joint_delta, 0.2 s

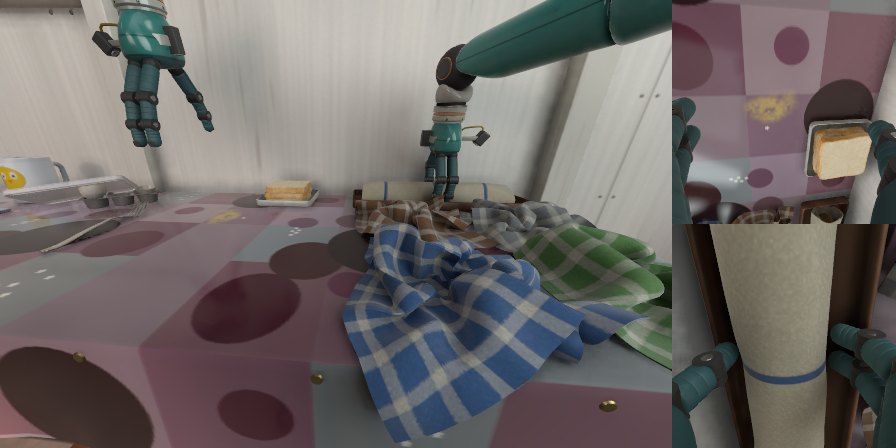R joints 113 38 -79 42 90 -80 -151, 718 -166 829, 14 -1 -99, -99 -1 -14, 70, tips 0 -44 146, 12 43 147, -12 43 147. L joints 116 82 -74 94 -83 88 39, 575 313 958, 17 0 -98, 98 -1 17, 126, tips 0 75 145, 12 -74 147, -12 -74 147. Torso joints 375. Base. Head 6 20. Camera 187 9 938, 93 9 -35, 10 -100 0

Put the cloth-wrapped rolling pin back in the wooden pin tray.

R504504502505500494502513t500496500i500509500m500509499 Lt500500500i500500500m500499500 B500500500 E501500
